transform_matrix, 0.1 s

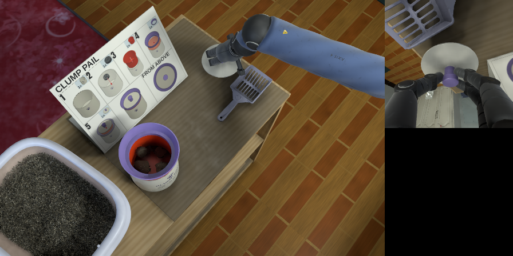R 941 -598 103, 44 -17 -88, 38 92 2, 23, tips 0 -23 176, 15 20 177, -15 25 178. Base. Camera 444 -28 1173, 30 -26 -92, -65 -76 0
matrix: -0.809 0.383 0.445 0.941 0.345 0.923 -0.169 -0.598 -0.475 0.017 -0.880 0.103; gripper: 0.023; thumb: 0.000 -0.023 0.176; index: 0.015 0.020 0.177; middle: -0.015 0.025 0.178
base: 0.000 0.000 0.000

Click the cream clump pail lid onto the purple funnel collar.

matrix: -0.816 0.367 0.447 0.936 0.331 0.930 -0.160 -0.581 -0.475 0.018 -0.880 0.143; gripper: 0.008; thumb: 0.000 -0.007 0.170; index: 0.015 0.009 0.173; middle: -0.015 0.008 0.172
